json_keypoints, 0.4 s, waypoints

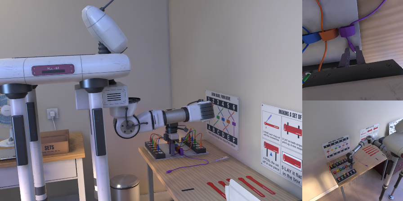R 552 367 30, -3 1 -100, 6 -100 -1, 19. Base. Camera 47 -1252 608, 23 96 -16, 97 -24 -5
{"arm": {"points": [555.2, 365.8, 149.7, 551.1, 386.0, 29.9, 553.3, 347.1, 29.6]}, "base": [0.0, 0.0, 0.000]}

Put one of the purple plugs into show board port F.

{"arm": {"points": [617.0, 368.4, 160.3, 564.4, 386.2, 52.1, 566.5, 347.4, 51.7]}, "base": [0.0, 0.5, 0.000]}
